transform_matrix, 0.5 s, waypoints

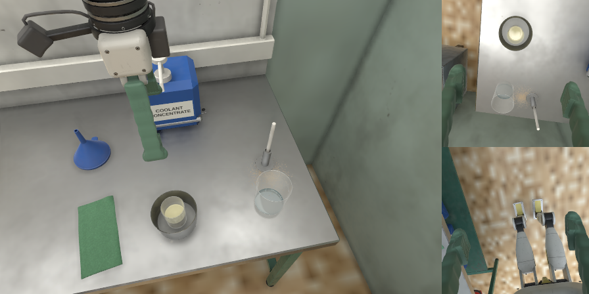R 427 77 398, 0 0 -100, 0 -100 0, 124. L 448 573 406, 0 0 -100, 0 100 0, 124. Camera 501 270 717, 11 59 -80, 98 -19 -1
right matrix: 1.000 0.001 0.001 0.427 0.001 -1.000 0.000 0.077 0.001 0.000 -1.000 0.398; gripper: 0.124
left matrix: -1.000 0.000 0.002 0.448 0.000 1.000 0.000 0.573 -0.002 0.000 -1.000 0.406; gripper: 0.124

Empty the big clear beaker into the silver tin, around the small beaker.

right matrix: 1.000 0.000 0.000 0.427 0.000 -1.000 0.000 0.077 0.000 0.000 -1.000 0.398
left matrix: -0.966 0.232 0.116 0.460 0.238 0.971 0.038 0.587 -0.103 0.065 -0.993 0.388
